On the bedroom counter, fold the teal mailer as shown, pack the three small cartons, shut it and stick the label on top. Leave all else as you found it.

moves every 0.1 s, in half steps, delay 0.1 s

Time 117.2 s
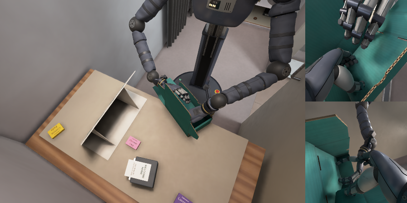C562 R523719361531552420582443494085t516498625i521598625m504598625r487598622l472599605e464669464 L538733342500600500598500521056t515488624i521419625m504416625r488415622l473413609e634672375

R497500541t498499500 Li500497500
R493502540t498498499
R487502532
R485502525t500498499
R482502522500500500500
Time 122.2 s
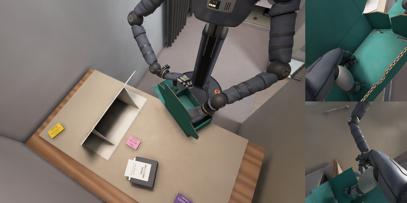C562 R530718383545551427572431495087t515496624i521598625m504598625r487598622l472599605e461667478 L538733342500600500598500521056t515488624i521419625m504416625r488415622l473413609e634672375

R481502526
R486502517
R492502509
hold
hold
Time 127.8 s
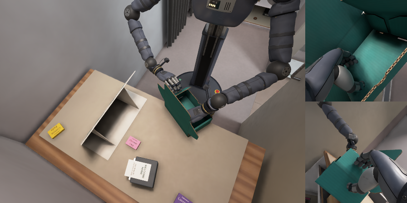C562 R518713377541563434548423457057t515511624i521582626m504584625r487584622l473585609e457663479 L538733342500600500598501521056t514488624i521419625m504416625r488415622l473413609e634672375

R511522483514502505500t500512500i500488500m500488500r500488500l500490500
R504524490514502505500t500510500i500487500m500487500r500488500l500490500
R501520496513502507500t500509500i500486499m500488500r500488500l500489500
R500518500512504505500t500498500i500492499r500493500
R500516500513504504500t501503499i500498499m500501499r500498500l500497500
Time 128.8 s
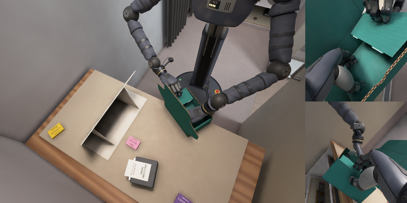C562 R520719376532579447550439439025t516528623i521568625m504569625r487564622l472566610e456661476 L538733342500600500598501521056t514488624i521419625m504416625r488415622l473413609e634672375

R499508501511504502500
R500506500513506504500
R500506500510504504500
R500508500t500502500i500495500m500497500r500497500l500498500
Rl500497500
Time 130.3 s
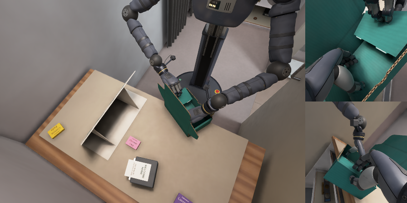C562 R520719376528584454548446431020t516531623i521565625m503567625r487562622l472562610e455660476 L538733342499600500598501521058t515490624i521417625m504416625r488415622l473413609e634672375

R499512501519506506500r500498500 Lt500501500i500498500m500500501
R499514499520504508500
R500518497522502509500i500496499
R503520494523502510500 Lm500499501
R504524493526502513500
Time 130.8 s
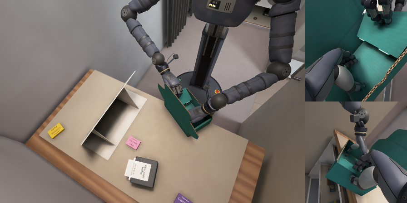C562 R520719376520592466549461422018t516531623i521564625m504565625r487562622l472561610e453657469 L538733342499600499598501521059t514490624i521416625m504416625r488415622l473413609e634672375

R504524493529500516500i500498500r500499499
R503528494529500516500t500501500i500501500m500501500r500501500
R501530493526500516500t500501500 Lm500498501
R500530494526500516500t500501500i500501500
R500524497525500515500
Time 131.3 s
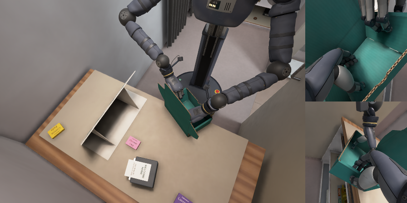C562 R521724375507599489552487416020t515530624i521565625m504566625r487563622l472561610e454653455 L538733342499600499598501521060t515490624i521415625m504416625r488415622l473413609e634672375

R499520499517500511500i500499500 Lt501501500m500498500
R499514499512500505500r500499500
Lm499497500
Rt500502499r500498500
R499506501501500501500i500498500
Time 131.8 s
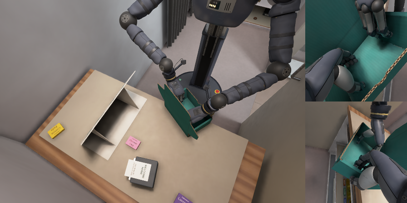C562 R521726375500600500553500415021t515530624i521565625m504566625r487563622l472561610e456652450 L538733342499600500598501521060t515490624i521415625m504415625r488415622l473413609e634672375

Rt500502499
R497506500 Lt501501501
R497506500500502500500t500498501i500501500m500496501r501498499l500494500 L500504500
R497506503494502497500t500497501 L500508500t501502501m500499501
R496504504490500493500m500496500l501494500 L500512500
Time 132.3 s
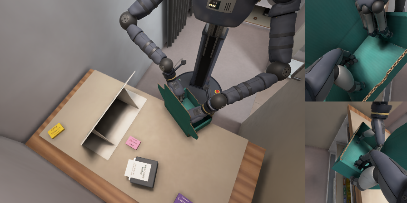C562 R521726374501600498552498415021t515528624i521565625m504564626r487562622l472558610e456652451 L537733342500600500598501521061t515491625i521415625m503414625r488415622l473413609e634672375

R496504504487500491500t500508498i500496499m501499499l501504499 L501514501t500501500
R494504503487500491500t502521494i499489497m501496498r500498499 L504518501
R494502503487500491500t503531487i499483494m501493496r500496499
R496500502487502491500t503529488i499484494m500491496r500495498l500501500 Lm501499500
R497500500487502491500t503528488i500482494m500489496r501494498l500499500
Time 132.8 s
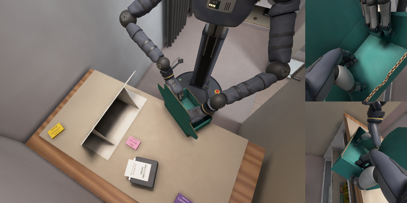C562 R521726375509599486552483416015t515533623i520563625m504563625r487563622l473562609e455655458 L537733342500600499598501521062t516492625i521415625m504415625r488415622l473413609e633672375

R497498500486500492500r501493498 Lt499499499
R499498499486500492500m500492497r501495498l500498500 Lt499498499
R500496497488500492500t503526489i499486495m500493497r500496499 Lm500500501
Rr500497499 Lt500497500
Rt503525489l500498499
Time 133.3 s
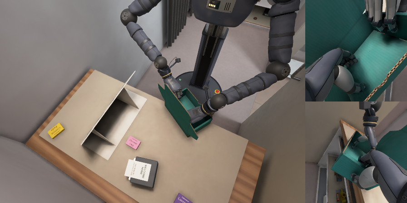C562 R521726376515596476550472418004t516538622i522557624m504557624r488558620l472561609e455657464 L537733341499600499598501521063t514493624i521415625m504415625r488415622l473413609e634672375

Rt503526489i498486495m501494498r500496499 Lt501496501
Rl501498499
Rt503523490i499488495 Lt501495501
R500498494503502503500t502520491i500489495m500496498l501499500 Lm500501501
R500502494510502507500t502518493i500490496
R501504496517500511500t502517494i500491497m500497499 Lt501495500
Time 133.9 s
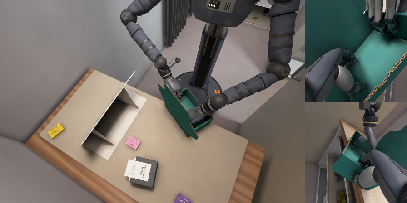C562 R521726376514597478550474418004t515537623i521556624m504557624r487558621l473561609e455657462 L537733342499600499598501521062t514492624i521415625m504415625r488415622l473413609e634672375

R501508496519500512500t502516494i500492497
R501510496516500509500t501515494
R500510497512500508500t501515495m500498499r500498499l499500500 Lt502494500
Rt501514495i499493497 Lm500502500
hold
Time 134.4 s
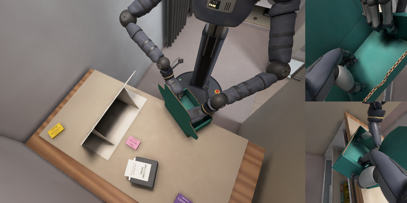C562 R521727375505599490552489415005t515537623i521556624m504557624r487557621l473560609e455654456 L537733342499600499598501521062t514492624i521415625m504414626r488415622l473413609e634672375

R497510500503500500500
Lt502494500
Lm500503500
R499510499
L503516503t502493500
Re497506497 Lm501504500e504512501
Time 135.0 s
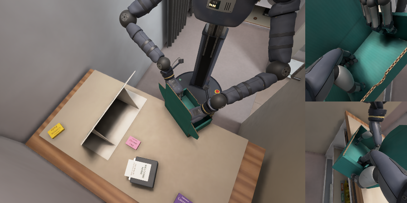C562 R521727376506599491552489415005t515537623i521557624m504557624r487557620l472560609e455654455 L537733342499600499598501521062t514492624i521415625m504414625r488415622l473413609e634672375

Re494510497 Le507520498
R499508499e493516499 Lt503493500e508526497
Re492520500 L501514501e508528497
Re492520500 Lt504493501e510530495
Re492522500 Le510532495
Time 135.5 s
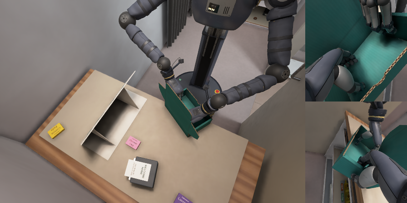C562 R521727376505599491552489416005t515537623i521557624m504557624r487557620l472560609e452657455 L537733342500600499598501521061t514492624i521415625m504415625r488415622l473413609e635678373

Re492524500 Le508532494
Re492522500 Lt504492500e508532494
Re493520499 L501516501e508530497
Re494520500 Lm499502501e507528498
R499510499e496518499 Le507526498
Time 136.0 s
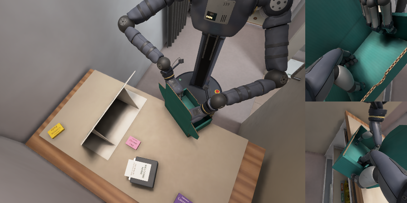C562 R521727376505599491552489415005t515537623i521557624m504557624r487557620l472560609e450663455 L537733342500600499598500521060t514491625i521415625m505416625r488415622l473413609e636685370

Re496514499 Le506522500
L503518500t504494500
Re500508500 Lm500501500e504510504
Lt503496500m500500501
Lt502497500m500499500
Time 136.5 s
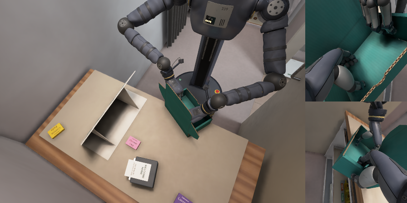C562 R521727376505599491552489415005t515537623i521557624m504557624r487557620l472560609e449665455 L537733342499600499598501521057t516488624i521415625m504417625r488415622l473413609e637688370

hold
Rt501513495m500499500 Lt502498500
Lt501499500
Le499516513
Lt501500500e491536530
L501516501t501501501m500499501e485548543
